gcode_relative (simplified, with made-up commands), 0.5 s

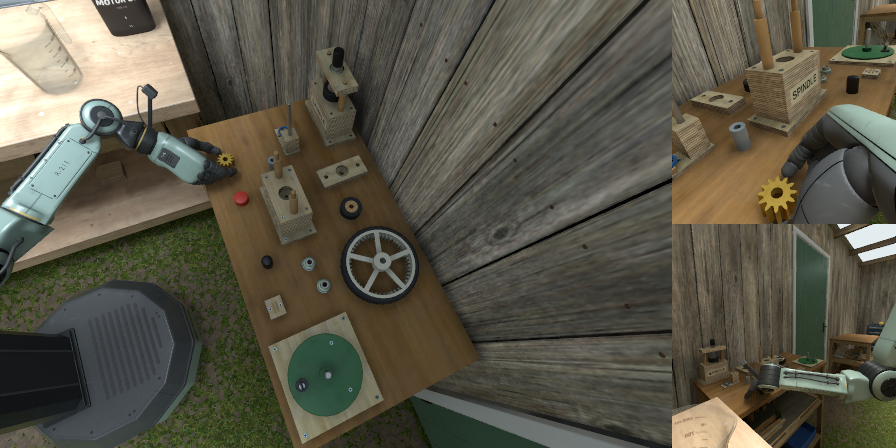R 647 216 822, 65 16 -74, 24 -97 0, 35, tips 19 19 149, 19 93 150, 8 53 89, -13 48 79. Camera 634 -290 1563, 25 29 -92, 89 -44 11

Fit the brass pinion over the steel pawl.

G91 G1 X0.0 Y0.0 Z0.0 A0.0 B0.0 C0.0 S24.1
M100 (thumb) 0.1 7.6 0.0
M100 (index) 0.1 -8.3 0.0
